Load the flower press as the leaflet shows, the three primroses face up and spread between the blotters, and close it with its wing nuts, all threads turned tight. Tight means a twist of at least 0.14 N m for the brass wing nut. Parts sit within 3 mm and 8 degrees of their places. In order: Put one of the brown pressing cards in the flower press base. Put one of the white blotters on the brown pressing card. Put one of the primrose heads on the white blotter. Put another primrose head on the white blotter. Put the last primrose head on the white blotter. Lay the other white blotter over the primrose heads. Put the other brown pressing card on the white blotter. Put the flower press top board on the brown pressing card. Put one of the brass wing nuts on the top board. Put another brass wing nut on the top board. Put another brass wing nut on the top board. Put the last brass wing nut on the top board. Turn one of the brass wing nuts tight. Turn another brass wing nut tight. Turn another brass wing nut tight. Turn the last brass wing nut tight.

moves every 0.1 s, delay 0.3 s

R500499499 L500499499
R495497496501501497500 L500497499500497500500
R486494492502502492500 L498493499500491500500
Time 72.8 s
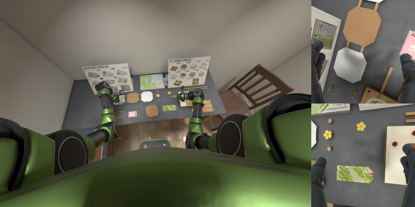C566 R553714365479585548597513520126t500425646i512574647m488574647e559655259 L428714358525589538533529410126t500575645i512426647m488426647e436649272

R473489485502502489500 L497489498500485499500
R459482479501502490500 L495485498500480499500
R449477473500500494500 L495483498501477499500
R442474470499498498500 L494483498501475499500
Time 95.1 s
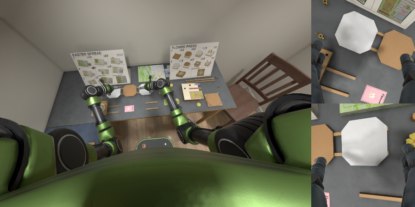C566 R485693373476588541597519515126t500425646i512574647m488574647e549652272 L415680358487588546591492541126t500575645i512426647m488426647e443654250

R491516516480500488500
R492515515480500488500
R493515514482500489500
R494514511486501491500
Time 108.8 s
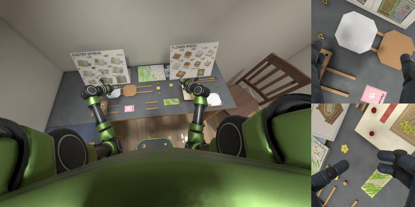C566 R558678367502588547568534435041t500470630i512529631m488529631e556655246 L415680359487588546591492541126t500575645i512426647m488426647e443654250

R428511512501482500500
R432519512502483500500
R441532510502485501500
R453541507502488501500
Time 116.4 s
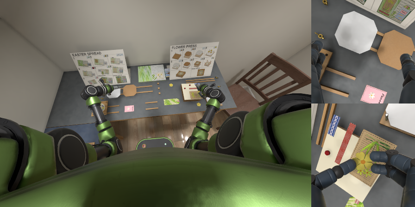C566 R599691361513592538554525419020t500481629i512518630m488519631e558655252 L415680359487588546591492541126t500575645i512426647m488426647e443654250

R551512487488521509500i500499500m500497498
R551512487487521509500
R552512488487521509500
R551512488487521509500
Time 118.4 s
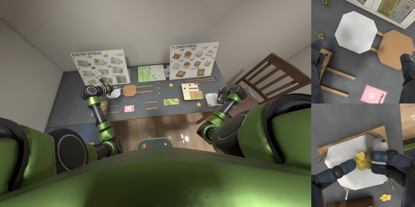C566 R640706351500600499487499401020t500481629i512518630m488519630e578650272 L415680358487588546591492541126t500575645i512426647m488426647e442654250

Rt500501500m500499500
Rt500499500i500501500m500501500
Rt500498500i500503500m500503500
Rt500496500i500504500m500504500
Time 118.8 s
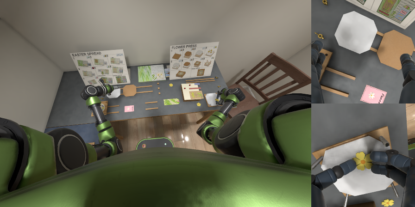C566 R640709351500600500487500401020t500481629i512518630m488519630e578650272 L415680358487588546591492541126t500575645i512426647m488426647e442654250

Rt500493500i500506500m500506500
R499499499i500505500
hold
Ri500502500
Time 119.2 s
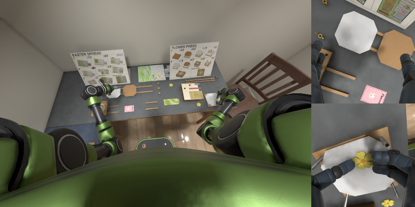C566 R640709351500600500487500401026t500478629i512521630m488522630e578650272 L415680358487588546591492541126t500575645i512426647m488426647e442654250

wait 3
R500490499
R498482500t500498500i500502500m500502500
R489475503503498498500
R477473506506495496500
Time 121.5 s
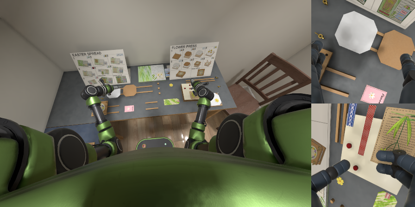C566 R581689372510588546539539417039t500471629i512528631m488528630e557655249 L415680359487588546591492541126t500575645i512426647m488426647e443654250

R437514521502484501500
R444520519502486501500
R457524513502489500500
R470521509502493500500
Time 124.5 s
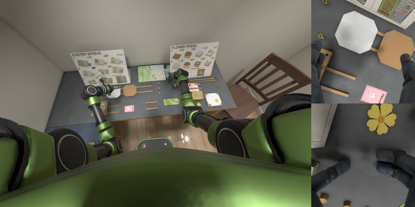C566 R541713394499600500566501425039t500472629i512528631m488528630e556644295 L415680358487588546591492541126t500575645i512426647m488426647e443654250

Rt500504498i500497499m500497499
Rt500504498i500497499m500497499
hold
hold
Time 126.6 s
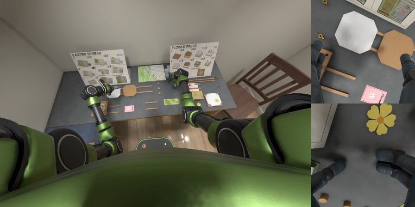C566 R541713394499600500566501425046t500464629i512527631m488527631e556644295 L415680358487588546591492541126t500575645i512426647m488426647e443654250

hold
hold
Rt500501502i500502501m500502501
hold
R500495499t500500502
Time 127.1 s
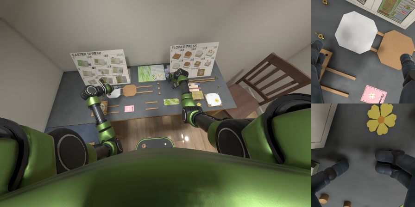C566 R541713394499600500566500425038t500471628i512526630m488526630e556644295 L415680358487588546591492541126t500575645i512426647m488426647e443654250

R501487499i500501500m500501500
R503480499502497499500
R506474499506491499500
R509475498509486498500
R511478498511482498500t500500499
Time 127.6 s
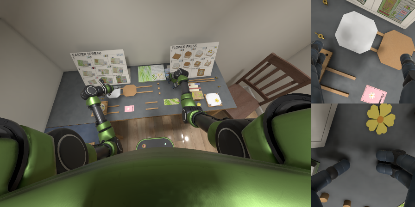C566 R541712394499600500566500425039t500471630i512528631m488528631e556644295 L415680358487588546591492541126t500575645i512426647m488426647e443654250

R512482499513480498500
R513485499513480497500
R514487498513480497500
R514487499513480496500
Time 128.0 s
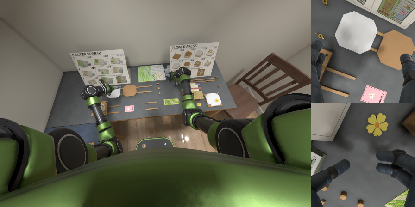C566 R543705394501600508574505433040t500471630i512528631m488528631e557646291 L415680358487588546591492541126t500575645i512426647m488426647e443654250

R514489498513480495500
R513490498513480494500
R513492498513480494500
R513494498513481493500
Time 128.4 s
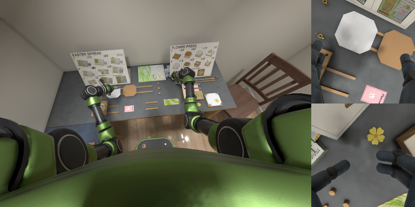C566 R547701394501598522587510451040t500471629i512528631m488528631e559648287 L415680358487588546591492541126t500575645i512426647m488426647e443654250

R513494499513481493500
R513495499513481492500
R513496498512482492500
R511497498511485493500
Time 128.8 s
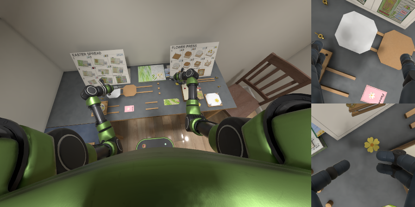C566 R551698394501594535596510473040t500471629i512528631m488528631e560649283 L415680358487588546591492541126t500575645i512426647m488426647e443654250

R508497499508489495500
R505498499505493497500
hold
hold
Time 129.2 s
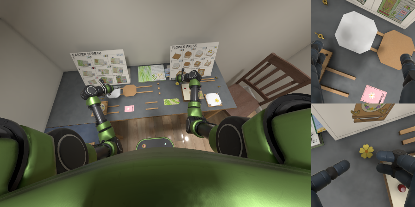C566 R555697394500588548600504492040t500471629i512528631m488528631e561650281 L415680358487588546591492541126t500575645i512426647m488426647e443654250

hold
hold
R500499499
hold
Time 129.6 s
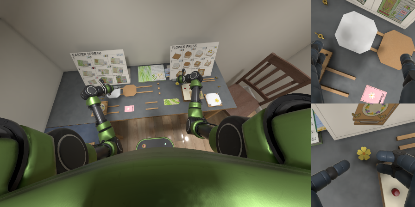C566 R557696394500586551600501499040t500471629i512528631m488528631e562650280 L415680358487588546591492541126t500575645i512426647m488426647e443654250

R500499499500498498500
R500499499500493496500
R500499499500487492500
R500499498500483490500
R500499498500480488500
R500499498500478487500
R500499498500478487500
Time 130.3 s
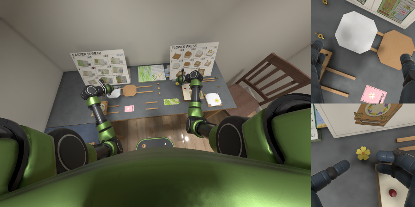C566 R557696394500586551600496506040t500471629i512528631m488528631e562650281 L415680358487588546591492541126t500575645i512426647m488426647e443654250

R499499498500477487500
R500499498500478486500
R500499497500478486500
R500499497500478486500
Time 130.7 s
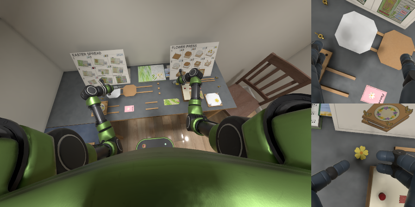C566 R557696394500586552594483529040t500471629i512528631m488528631e562649284 L415680358487588546591492541126t500575645i512426647m488426647e443654250

R500499498500478487500
R500499498499478487500
R500499498499478486500
R500499498499477486500
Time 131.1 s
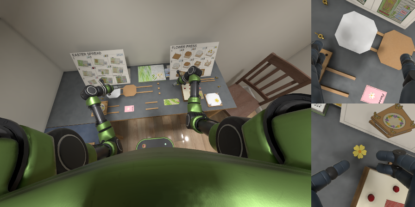C566 R557696393500585552581470550040t500471629i512528631m488528631e561647287 L415680358487588546591492541126t500575645i512426647m488426647e443654250

R500499498500477486500
R500499498500478487500
R500500497500478487500
R500500497500478486500
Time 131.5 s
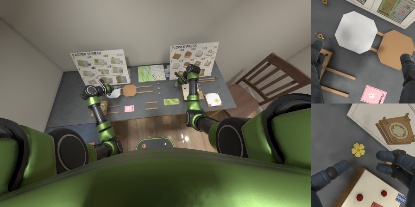C566 R557696393500586551562460567040t500471629i512528631m488528631e561646290 L415680358487588546591492541126t500575645i512426647m488426647e443654250

R500500497500478486500
R500499498500478486500
R500499498500478486500
R500499498500478487500
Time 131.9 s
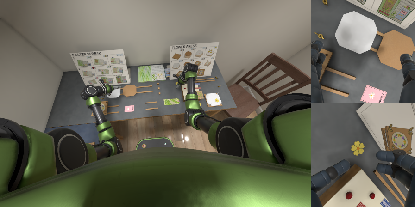C566 R557696393500586552538452579040t500471629i512528631m488528631e559646291 L415680358487588546591492541126t500575645i512426647m488426647e443654250

R500500498500478487500
R500500498500478487500
R500500497500478486500
R501500497500478486500
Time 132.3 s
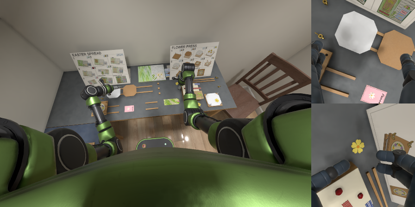C566 R557696392500586552511448585040t500471629i512528631m488528631e558645292 L415680358487588546591492541126t500575645i512426647m488426647e443654250

R500500497500477486500
R500500498500477486500
R500500498500478486500
R500499498500478486500
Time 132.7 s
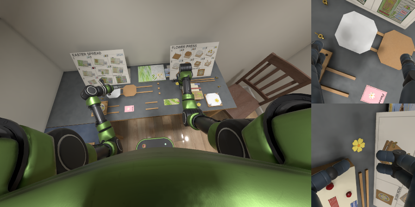C566 R557697392500586552483449584040t500471629i512528631m488528631e556645291 L415680358487588546591492541126t500575645i512426647m488426647e443654250

R500499497500478486500
R500499497500478486500
R500500498500478486500
R500500498500478487500
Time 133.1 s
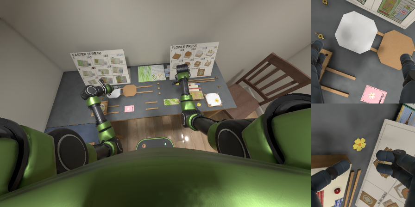C566 R557697391500586552456454577040t500471629i512528631m488528631e555646290 L415680358487588546591492541126t500575645i512426647m488426647e443654250

R500500498500478487500
R501500497500478487500
R500500497500478486500
R500500497500478486500
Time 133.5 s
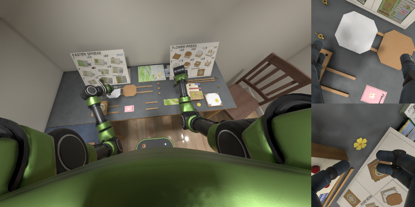C566 R557697391500586551433462563040t500471629i512528631m488528631e554647288 L415680358487588546591492541126t500575645i512426647m488426647e443654250

R500500498501477486500
R501500498501477486500
R501500498501477487500
R500501497500478487500
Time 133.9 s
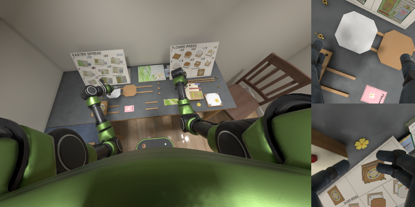C566 R556697390500586551415473545040t500471629i512528631m488528631e553648284 L415680358487588546591492541126t500575645i512426647m488426647e443654250

R500501497500478487500
R500501498500478486500
R500501498501478486500
R500500498501478486500
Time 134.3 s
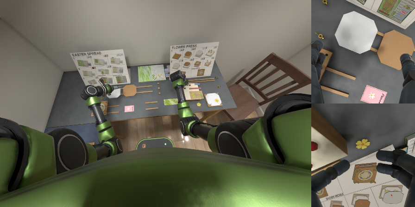C566 R557697390500586551404486523040t500471629i512528631m488528631e553650280 L415680358487588546591492541126t500575645i512426647m488426647e443654250

R500500497501478487500
R501500497500478487500
R501500498500478486500
R501501498500479487500
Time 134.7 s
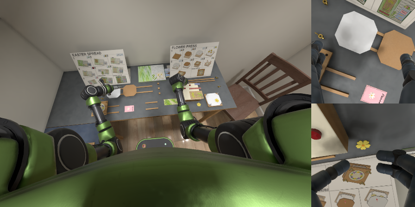C566 R557698390500586552400501499040t500471629i512528631m488528631e553651276 L415680358487588546591492541126t500575645i512426647m488426647e443654250

R500500498501481489500
R500500498501486492500
hold
hold
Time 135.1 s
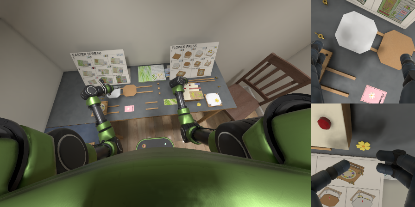C566 R557698389500586551404515476040t500471629i512528631m488528631e554652272 L415680358487588546591492541126t500575645i512426647m488426647e443654250

hold
hold
R500502502495501500500
R500505506490503501500
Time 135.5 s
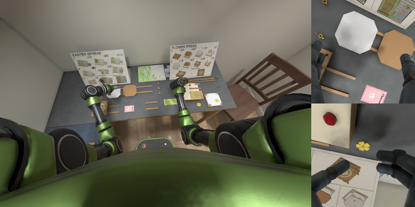C566 R557698389500586552408520467040t500471629i512528631m488528631e554653269 L415680358487588546591492541126t500575645i512426647m488426647e443654250

R500509510484506501500
R500511513481507502500
R500512514479508502500
R500512514478508503500
R500512514477508502500
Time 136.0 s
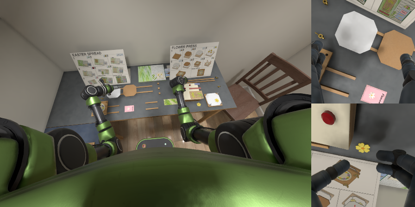C566 R557700391501589545407517468040t500471629i512528631m488528631e553652275 L415680358487588546591492541126t500575645i512426647m488426647e443654250

R500512514477508502500
R500512513479508502500
R500512511482507502500
R500513507488505501500
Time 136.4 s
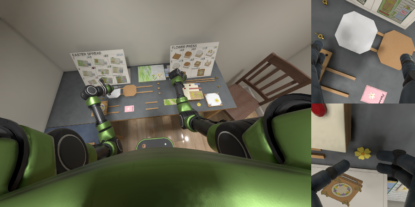C566 R557704394501597524404508473040t500471629i512528631m488528631e551645291 L415680358487588546591492541126t500575645i512426647m488426647e443654250

R501513503493503501500
R501513500
R501512499
R500509499499500500500
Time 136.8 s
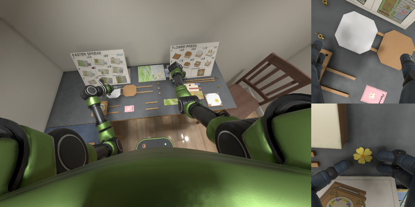C566 R556709398501600503402501480040t500471629i512528631m488528631e550634308 L415680358487588546591492541126t500575645i512426647m488426647e443654250

hold
hold
hold
Rt500500501
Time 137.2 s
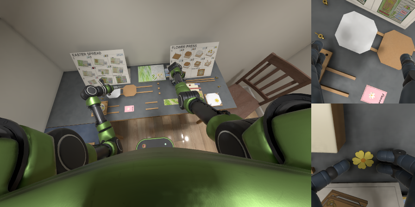C566 R557713398500600500402500481040t500471629i512528631m488528631e549631313 L415680358487588546591492541126t500575645i512426647m488426647e443654250

Rt500504501i500496500m500496500
Rt500511501i500488500m500488500
Rt500512500i500488500m500488500
Rt500502499i500499499m500499499
Rt500503499i500498499m500498499
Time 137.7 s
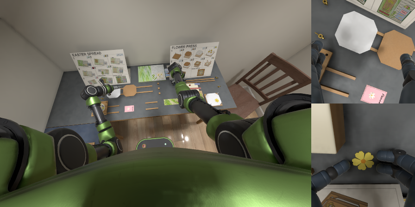C566 R557713399501600500402501481038t500471629i512527631m488527631e549630314 L415680358487588546591492541126t500575645i512426647m488426647e443654250

Rt500502499
Rt500503499i500497499m500497499
hold
hold
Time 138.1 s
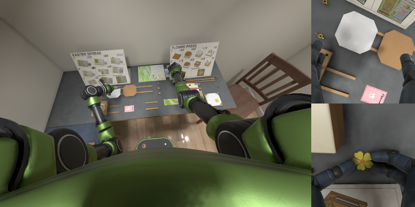C566 R557713398501600500402501481023t500479629i512520630m488520630e549630314 L415680358487588546591492541126t500575645i512426647m488426647e443654250

R501490498
R501481498501502501500
R505474499504507502500
R508474498506514503500
R511478498508519505500
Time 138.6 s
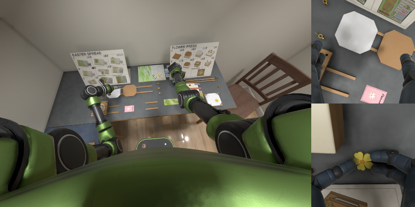C566 R557713398501600500402500481021t500480629i512519630m488519630e549630313 L415680358487588546591492541126t500575645i512426647m488426647e443654250

R512482498509522505500
R512485498509523506500
R513487499509523506500
R513488498510524506500
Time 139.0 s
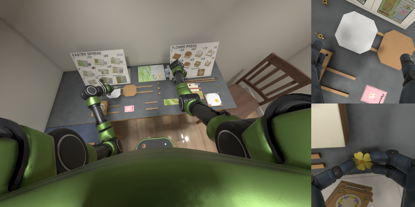C566 R558706398498600505400499492021t500480629i512519630m488519630e551634309 L415680358487588546591492541126t500575645i512426647m488426647e443654250

R512488499510524505500
R512488498510524505500
R512488498509523506500
R512488498509523506500
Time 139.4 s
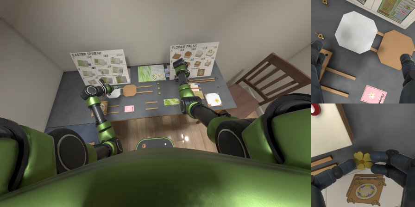C566 R562701398494599516402492516021t500480629i512519630m488519630e553636306 L415680358487588546591492541126t500575645i512426647m488426647e443654250

R513489498509523506500
R513489497509524506500
R513489497509524506500
R512490497508524506500
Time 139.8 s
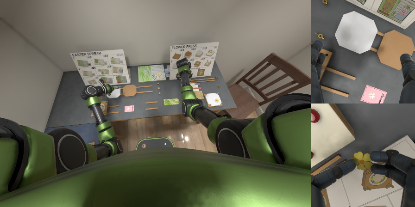C566 R565698398494596528409483539021t500480629i512519630m488519630e556639303 L415680358487588546591492541126t500575645i512426647m488426647e443654250

R513491497507524507500
R513491497507524507500
R513491497507524508500
R513492496507524508500
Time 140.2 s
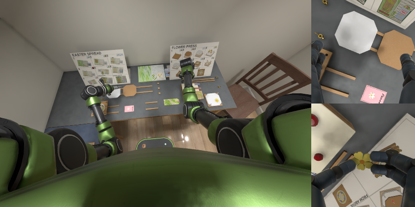C566 R569695398497592538423473558021t500480629i512518630m488519630e557640300 L415680358487588546591492541126t500575645i512426647m488426647e443654250

R513493495506524508500
R512494495505524508500
R513494495505524509500
R513495495505524509500
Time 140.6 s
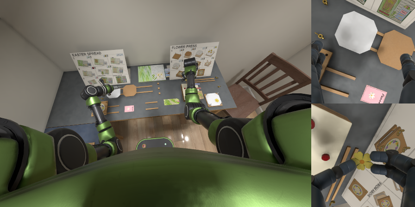C566 R573692398500589545443463573021t500480629i512518630m488519630e559641299 L415680358487588546591492541126t500575645i512426647m488426647e443654250

R513496494504524510500
R513496494504524510500t500503499i500499500
R513496493503524511500
R513497493503523511500
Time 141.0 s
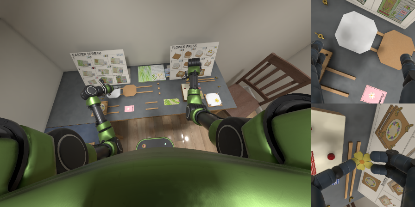C566 R577690397504587550467454583021t500480629i512518630m488518630e561642297 L415680358487588546591492541126t500575645i512426647m488426647e443654250

R514498493503523511500i500498500m500498500
R514499493503523512500
R514499493502523512500
R513499492502523512500
